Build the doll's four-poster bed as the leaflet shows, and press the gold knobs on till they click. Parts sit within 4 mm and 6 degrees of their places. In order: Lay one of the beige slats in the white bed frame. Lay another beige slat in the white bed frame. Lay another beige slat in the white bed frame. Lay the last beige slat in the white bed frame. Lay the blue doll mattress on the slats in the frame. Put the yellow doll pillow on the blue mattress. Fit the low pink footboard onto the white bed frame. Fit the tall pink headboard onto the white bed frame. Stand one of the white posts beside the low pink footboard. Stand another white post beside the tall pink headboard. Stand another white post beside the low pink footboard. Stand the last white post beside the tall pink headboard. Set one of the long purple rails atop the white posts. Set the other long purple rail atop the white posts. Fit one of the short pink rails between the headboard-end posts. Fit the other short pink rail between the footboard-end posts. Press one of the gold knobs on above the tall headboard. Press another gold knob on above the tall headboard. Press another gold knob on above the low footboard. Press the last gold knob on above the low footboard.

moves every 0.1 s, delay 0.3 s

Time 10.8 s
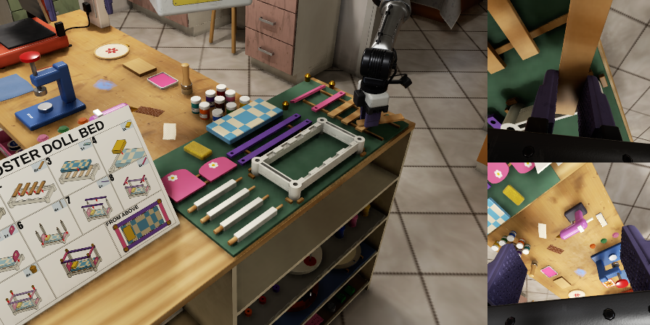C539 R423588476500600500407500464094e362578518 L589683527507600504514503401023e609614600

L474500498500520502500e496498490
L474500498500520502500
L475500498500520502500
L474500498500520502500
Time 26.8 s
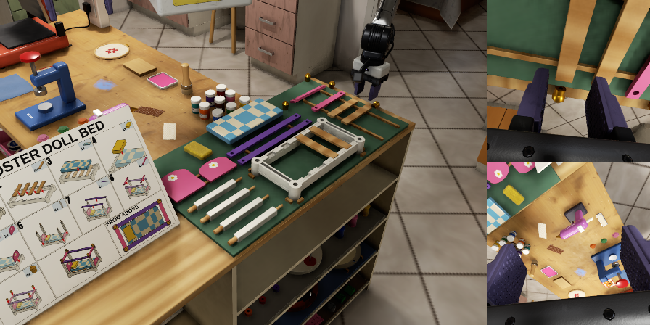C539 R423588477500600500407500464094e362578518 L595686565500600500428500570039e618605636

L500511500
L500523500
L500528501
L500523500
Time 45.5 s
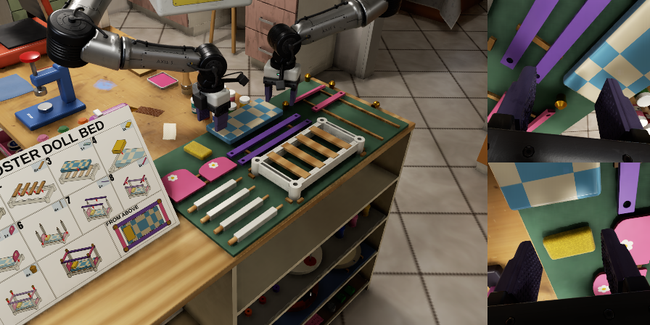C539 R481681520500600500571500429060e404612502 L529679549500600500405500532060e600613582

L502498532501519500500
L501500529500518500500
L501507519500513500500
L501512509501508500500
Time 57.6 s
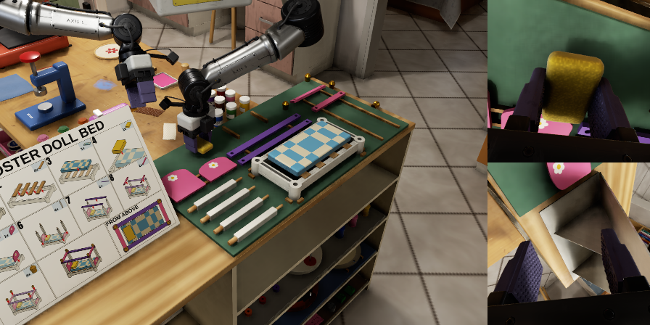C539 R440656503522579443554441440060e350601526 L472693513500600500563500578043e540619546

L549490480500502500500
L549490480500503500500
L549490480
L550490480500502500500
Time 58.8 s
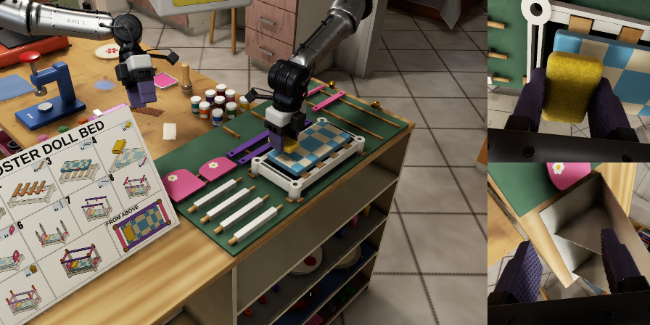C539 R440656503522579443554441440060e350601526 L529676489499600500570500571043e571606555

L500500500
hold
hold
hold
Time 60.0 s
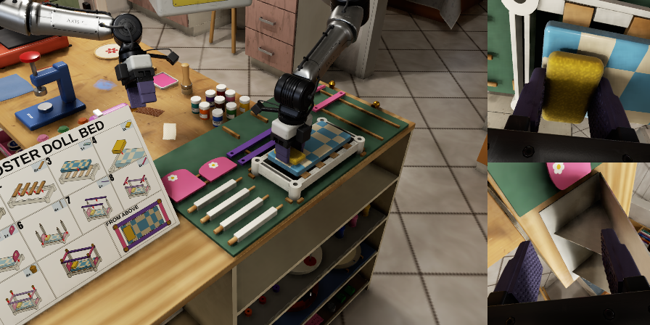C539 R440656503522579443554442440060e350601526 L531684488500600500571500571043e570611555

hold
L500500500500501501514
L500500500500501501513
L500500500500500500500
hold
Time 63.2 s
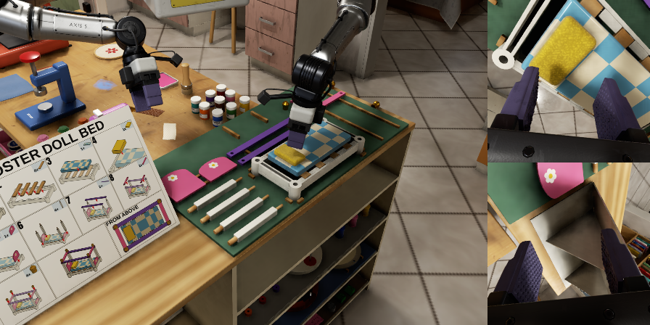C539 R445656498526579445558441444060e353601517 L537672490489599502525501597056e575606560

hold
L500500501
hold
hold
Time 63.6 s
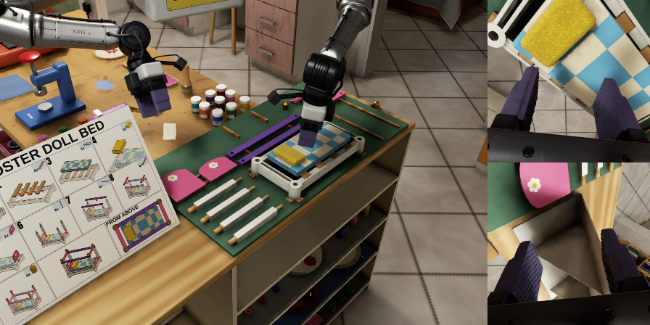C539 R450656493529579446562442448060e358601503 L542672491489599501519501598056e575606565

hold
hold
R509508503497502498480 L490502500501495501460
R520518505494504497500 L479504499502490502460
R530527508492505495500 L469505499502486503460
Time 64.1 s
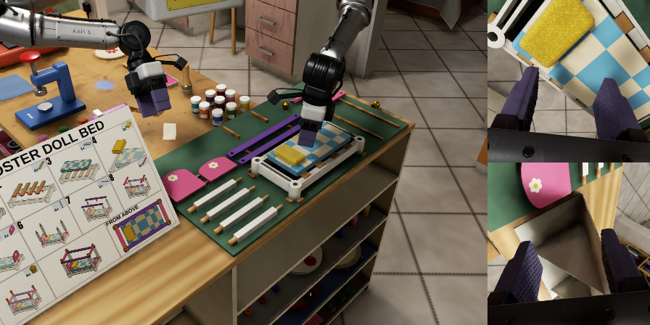C539 R450656493529579446562441448060e358601504 L541672492489599501519501598056e575606565

R535531510490506494500 L464506498503483504500
R537533512489507493500 L460506498503482504460
R538533512489507493500e559542488 L461507498504482504463e483505489
R536534511489506493500e556542495 L461507499504482504500e482504490
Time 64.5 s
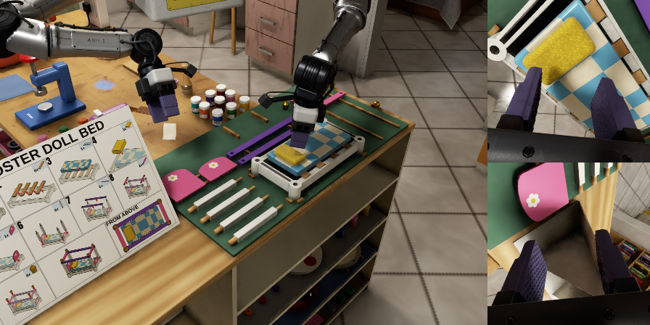C539 R457662495530574440557435449046e368607498 L534673491486599502507499600046e573608563

R533533509489505493500e549540502 L461507498504481504500e482506490
R521531507493504496500 L460506499504482504500e482508491
R508526503 L461507498505482504500e480509491
R500516500 L464510498505482504500e480510491
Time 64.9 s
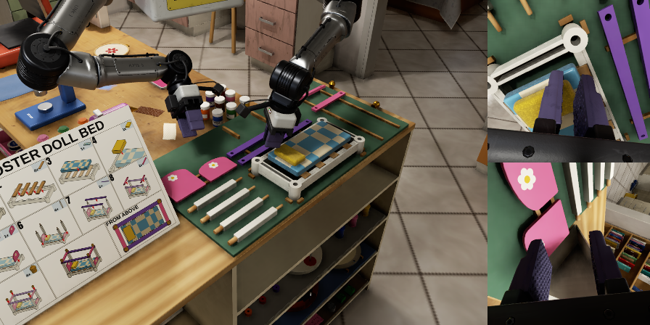C539 R472676499530560426545423456040e392625493 L518676490480598503481493598010e565610558

R499506499500499500500 L468514498505482504500e482513494
R500500500 L477519499506482504500e484515496
L484524500506483504500e486516497
L492525500504487503500e491516500
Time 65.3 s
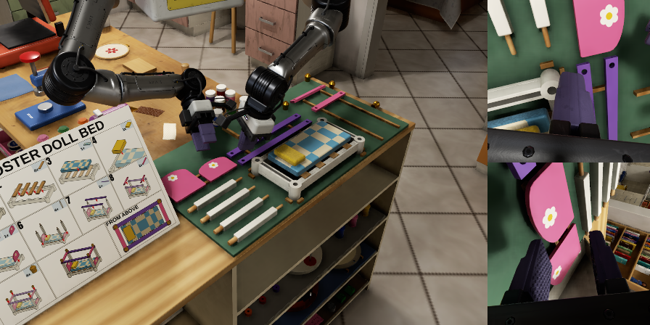C539 R478687501529554421541418459040e401634495 L501680490474596504456485589000e557614554

L496522500502492501500
L500513500
L500505500501499500500
hold
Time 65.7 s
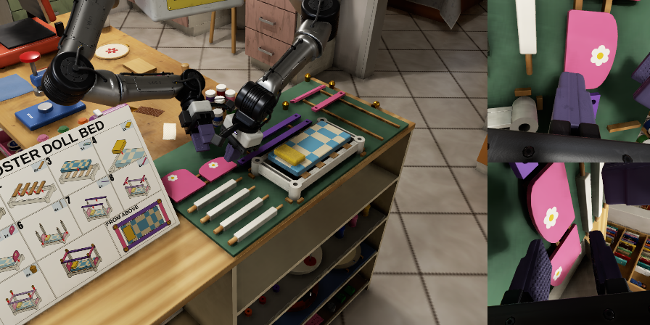C539 R478687501530554421541418459040e400634495 L494689490468595504438476575000e551620553

hold
L500506500499501500500
L500512500
L500513501
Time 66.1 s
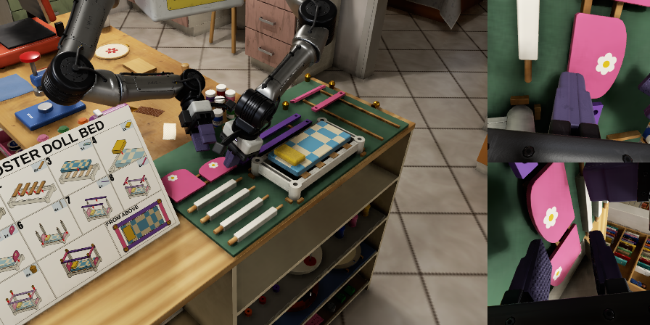C539 R478687501530554421541418459040e400634495 L494692489468595505435474572000e550623553

L499510500
L500507499
L501505499
R501501499 L501504500
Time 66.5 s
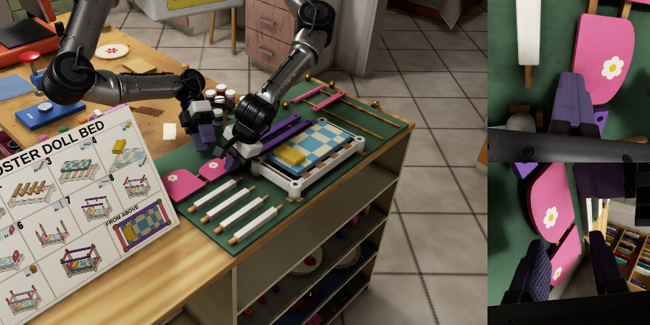C539 R478687501530554421541418459040e400634495 L494696490468595504436475573000e549625553

R503503498 L501503500
R507507495 L500502500
R509510491
R510510490
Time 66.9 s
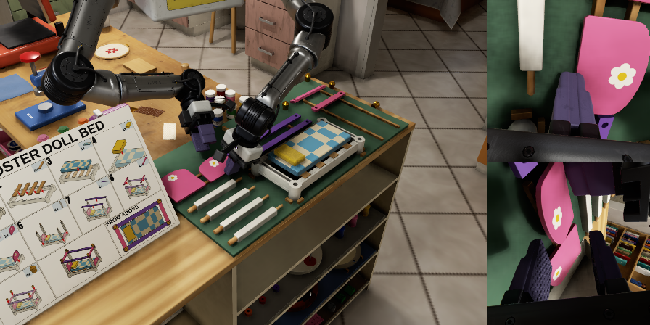C539 R478687501530554421541418459040e400634495 L494698489468595504436475573000e548627554

R509509490
R507507493
R505505495
hold
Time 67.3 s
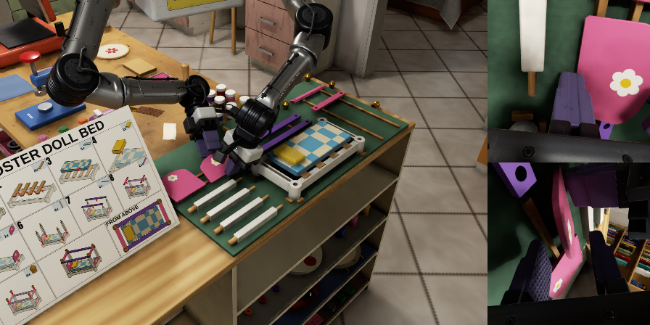C539 R481691498530554421541418459040e403635495 L494699489468595504436475573000e548627554

hold
hold
R499500500500500500460
hold
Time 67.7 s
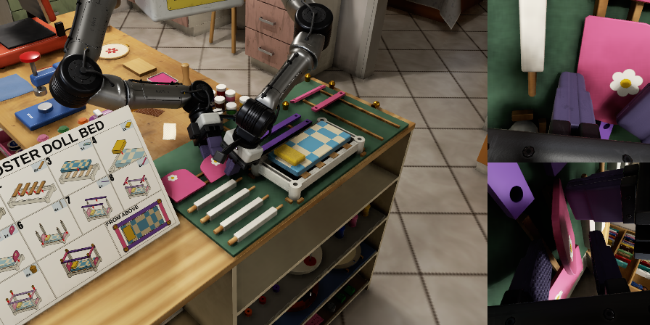C539 R484693495530554421541418459040e404636495 L494699489468595504436475573000e548627554

hold
hold
hold
hold
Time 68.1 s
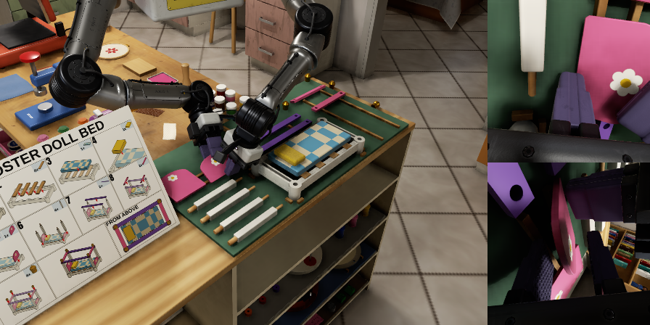C539 R484693495530554421541418459032e404636495 L494699489468595504436475573000e548627554

hold
hold
hold
hold
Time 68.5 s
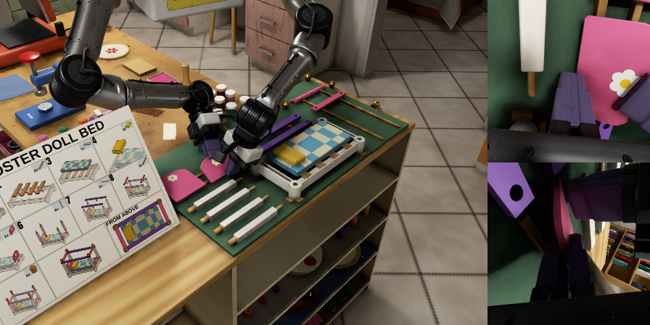C539 R484693495530554421541418459005e404636495 L494699489468595504436475573000e548627554

L502488500
R499498501 L505475502500500501500
R495489506500499501500 L510469514498500503500
R491477511500498503500 L514472530496500504500e548481518
R492466510501494508500e495476491 L517477542496500505500e553482526
R497460505501490513500e497465487 L517480545496500505500
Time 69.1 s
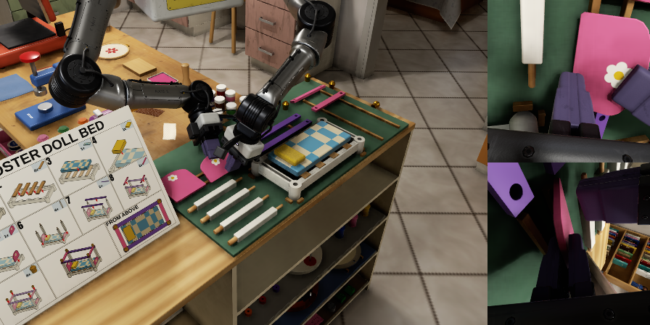C539 R483692495530554421541418459005e404636495 L495694489467594504436475573000e550624554

R502458501501488516500e502462487 L517480544496500505500
R507462503502488516500e508465489 L517481545496500505500
R517471506502487515500 L517481547496501505500
R526481509502487515500 L517481547496501505500
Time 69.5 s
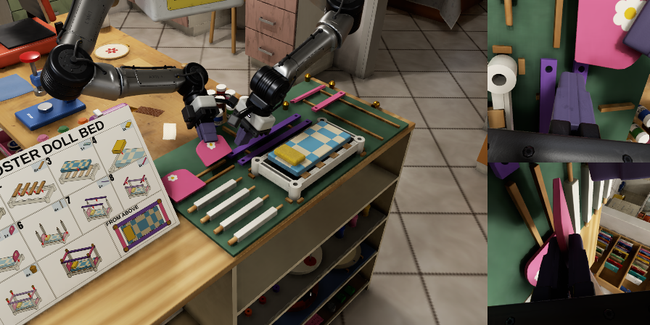C539 R480680499531558425552424462005e401627492 L501683504462592498437476574000e571617564

R535490510502487514500 L517481546496500505500
R541496512502486514500 L517481546496500505500
R544500514502485513500 L517481546496500505500
R544501515502485513500e547489504 L517481545496500505500
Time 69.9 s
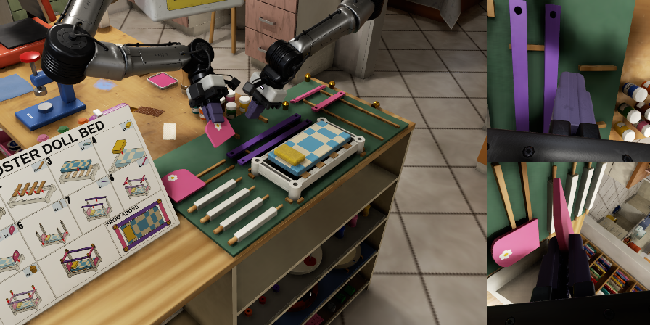C539 R486668501530567432574439473005e408614488 L508675523455589492439476576000e588613579

R544501514502485513500e546487506 L517481545496500505500
R544501513502485512500e544487508 L517481545496501505500
R544500514502484511500e541490510 L516481545496501504500
R544500515502484511500 L515482543496500504500
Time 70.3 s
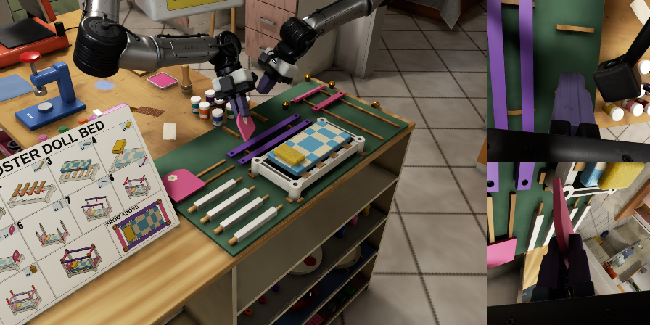C539 R504667507529574440589456488005e427610488 L515667542450585486440477577000e600610599

R544500514502483511500 L512485536496500504500
R544501514502483510500 L510490526
R544500513502483510500 L505495513499500502500
R543500513502483510500
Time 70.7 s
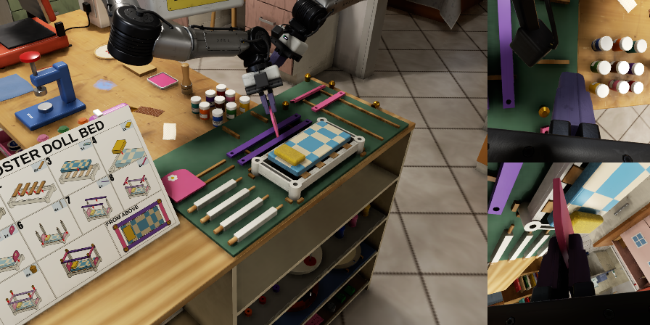C539 R523667513528581449596472509005e445605493 L522659561444581481442479579000e608607623

R544500514502483509500
R544500514502482508500
R544500514503482508500
R543501514503482508500
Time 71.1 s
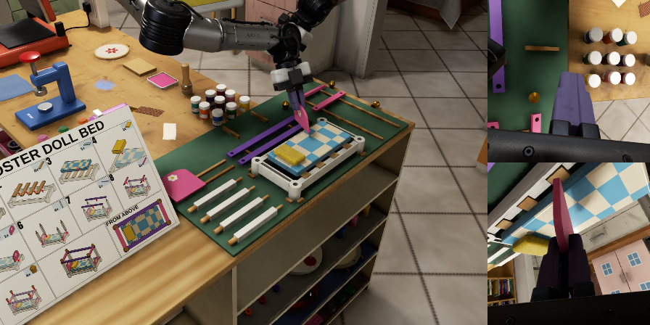C539 R541668518527587458594486531005e461603500 L525656568442579479443479579000e609605634

R540504513502482507500
R535508512502483506500
R522515508502487504500
R509519503501491502500
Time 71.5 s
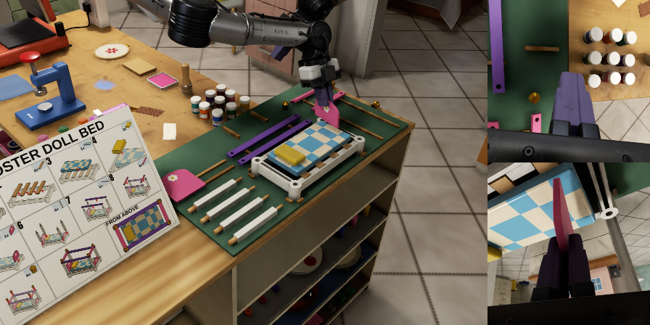C539 R560668524525592468584496554005e475604510 L524656568442579479443479579000e609605634

R501515500500496501500
R499506499
hold
hold
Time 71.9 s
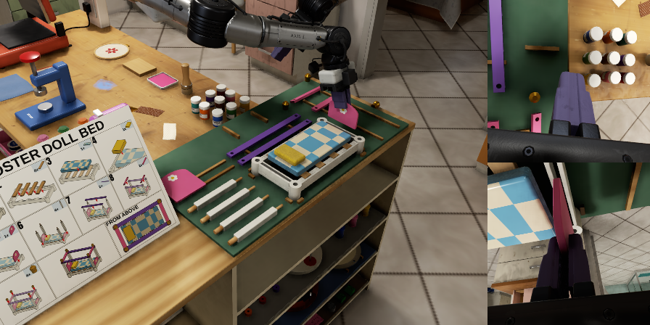C539 R570673528524594476572499570005e482609519 L525656568442579479443479579000e609605634

R499504499
R499508499500499501500
R500510500e501503503
R500508500500500500500e501502502
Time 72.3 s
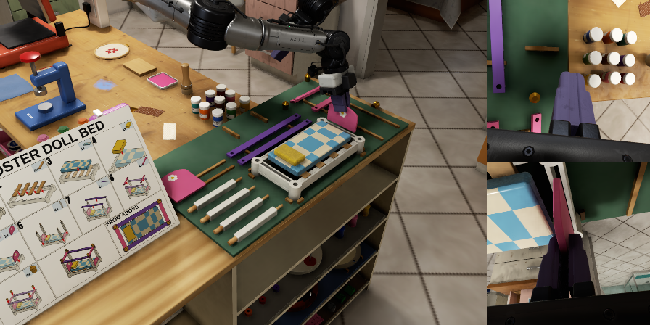C539 R570675528524594476571500570005e482610519 L525656568442579479443479579000e609605634

R500505500e501501501
hold
R500500500
hold
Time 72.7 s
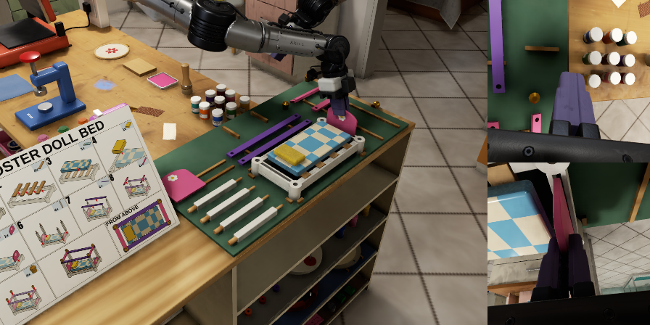C539 R570678528524594476571500571005e483611520 L525656568442579479443479579000e609605634

R500501500
R500505500
R500509500
R500509500
R500508500
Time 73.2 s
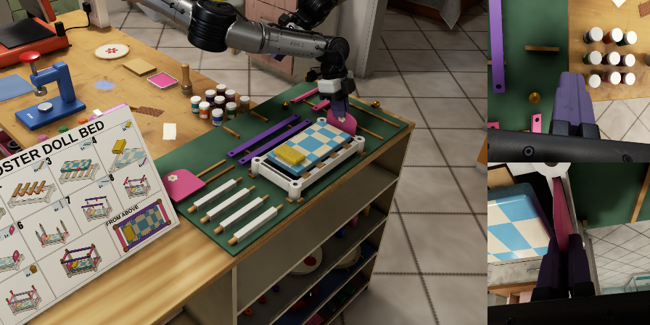C539 R570679528524594476571500571005e483612520 L525656568442579479443479579000e609605634

R500505500
R500503500500500500515
R500501500500500500513
hold
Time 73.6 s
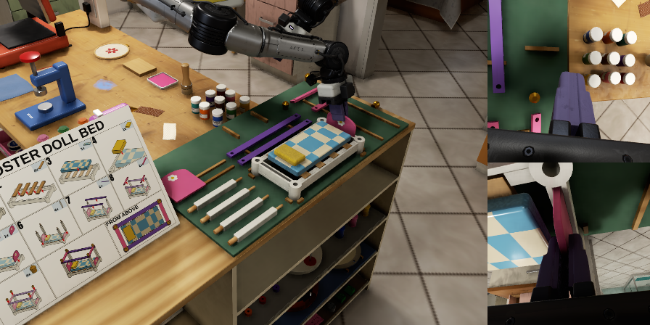C539 R570682528524594476571500571005e483614521 L525656568442579479443479579000e609605634

hold
hold
hold
hold
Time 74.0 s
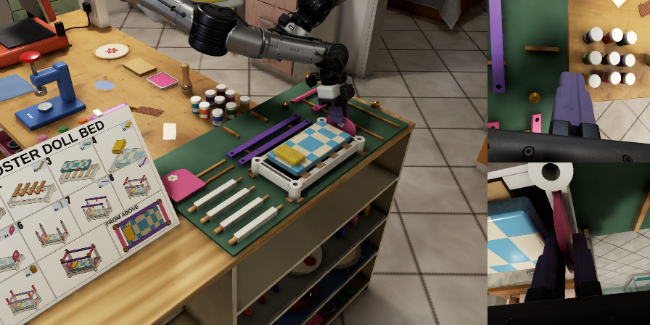C539 R570683528524594476571500571017e483615521 L525656568442579479443479579000e609605634

hold
R500486500
R498472499500501500500
R489467495499505498500
R478475491498511496528
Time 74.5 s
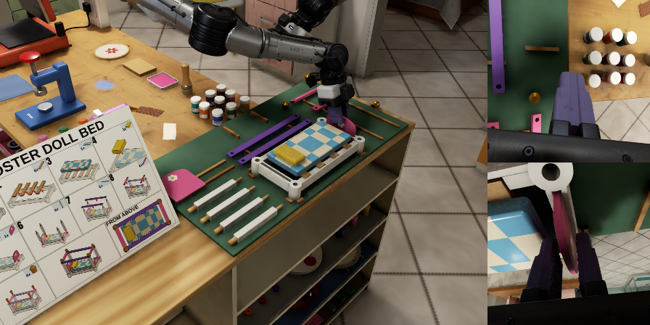C539 R570683528524594476571500571018e483614521 L525656568442579479443479579000e609605634

R466488488498515494500
R459498486498517493500e471491472
R456503484498517493500
R456504484497517492500
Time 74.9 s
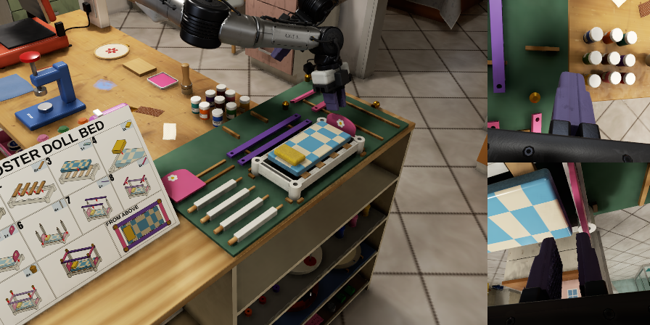C539 R564671525525593471578498563020e479607515 L525656568442579479443479579000e609605634

R455505484497518491500
R455505485498517491500 L499500498
R455504484498517491500 L494504488e499499481
R456503484498517491500 L487508475
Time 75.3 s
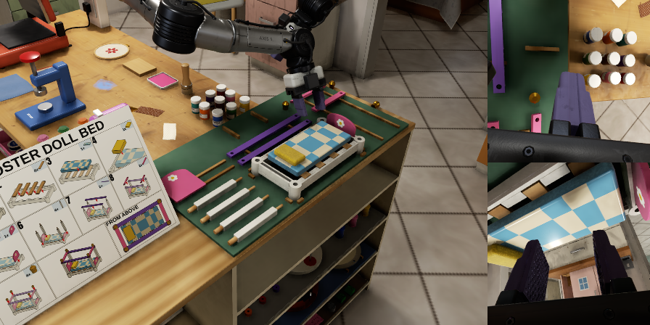C539 R546672519528588462590490542046e465605503 L525656568442579479443479579000e609605634

R456503483498516490500 L481511463
R456504484498516490500 L477513456
R455504485498516489500 L475514453
R456503485498515489500 L476514453
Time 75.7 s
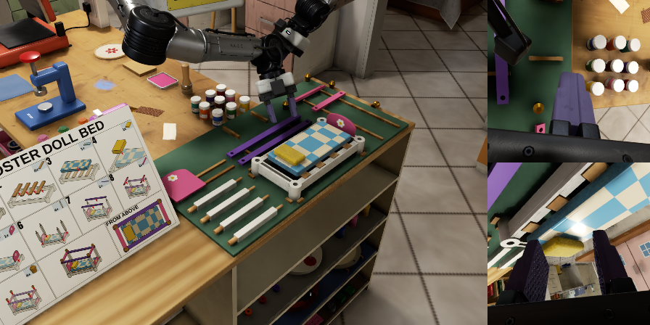C539 R527673512529583452596478519046e450607495 L521658561442579479443479579000e608606627

R456503484498515488500e458509493 L476514453
R456503484498515488500 L476515453
R456503485498514487500 L476514453e473508454
R456504485498514487500 L476514452
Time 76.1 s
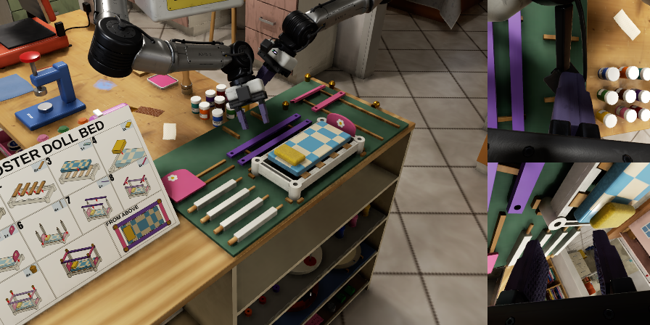C539 R508674506530577443593463499046e432612490 L511664541442579479443479579000e602611603

R456503485498514487500 L476514452
R455503484498513487500 L476515453
R455503485498513486500e449507508 L476514453
R456503485498513485500e450505511 L476514453
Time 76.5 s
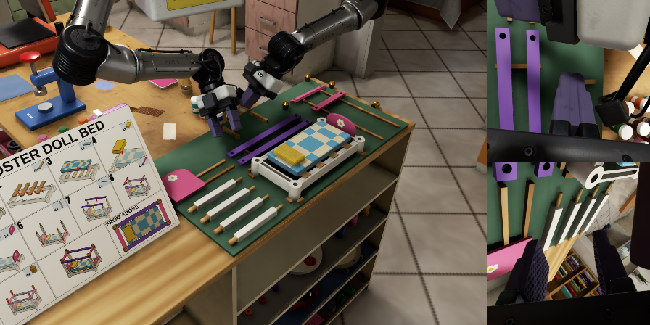C539 R490676499531569435582445482046e413616488 L501670522442579479443478579000e591616584

R456503485498512485500e449505515 L477515452
R456503485498512485500e448503517 L477515452
R457505486498511485500e452502519 L476515452
R461507487498510485500e459501519 L476514452
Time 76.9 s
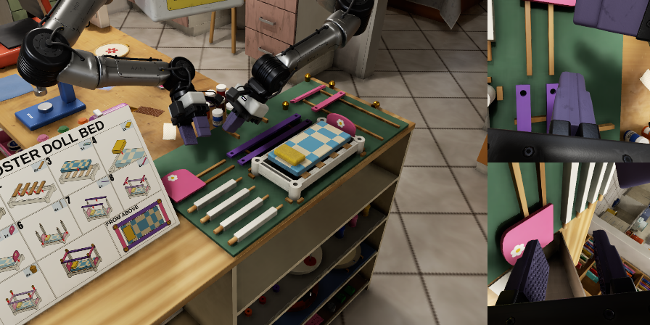C539 R471677493532561427564429469046e391619491 L491676502442579480443478579000e576621569

R475514491498507489500 L477514452
R490519496499504493500 L479515455
R499514500500502497500 L485518468
L492519482
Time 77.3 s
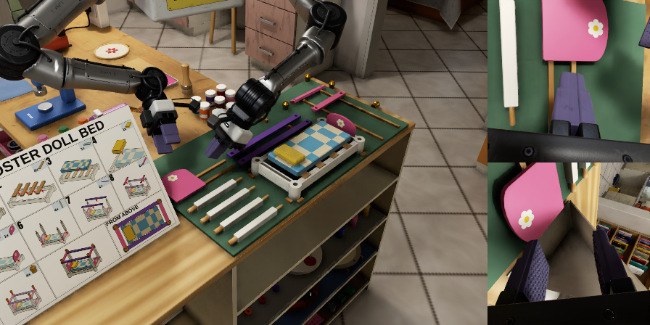C539 R454679487532552421542417463046e371620499 L480683482442579480443478579000e556627558

L498514493
hold
hold
hold
